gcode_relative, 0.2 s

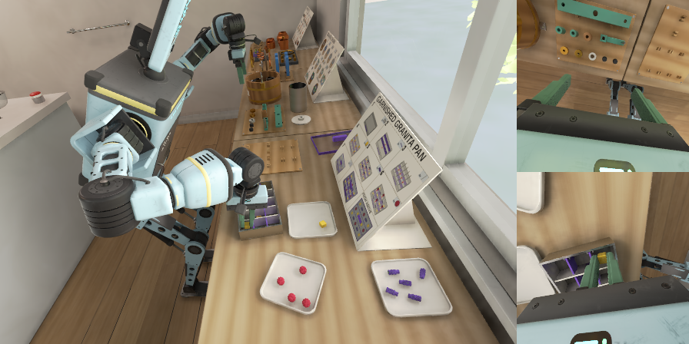R 428 -377 52, -14 -3 -99, -98 -15 14, 16. L 391 302 257, 1 0 -100, 0 -100 0, 110. Base. Camera 565 -932 659, -11 79 -60, 99 4 -13

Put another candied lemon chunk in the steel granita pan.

T1 G91 G1 X-2.1 Y-0.2 Z-5.6 A0.9 B-5.2 C0.0 S12.9
